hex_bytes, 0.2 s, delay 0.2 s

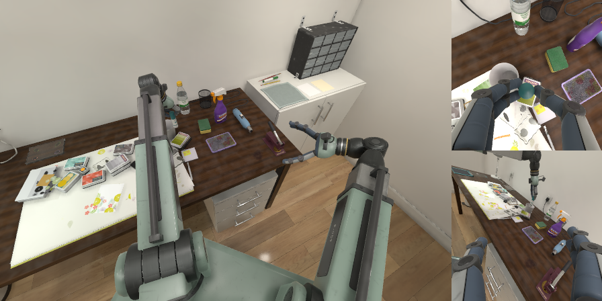R 240 511 454, -86 32 40, 26 -41 88, 126, tips 0 -75 146, 12 74 147, -12 74 147. L -266 587 715, 5 91 42, 99 -1 -10, 18, tips 0 19 145, 12 -16 146, -12 -17 147. Camera 791, 0 78 63, 100 0 0

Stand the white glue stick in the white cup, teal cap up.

80280180580080080000080080080080080080080080080085E76083E8267FA78AFA0800800800800800800800800800
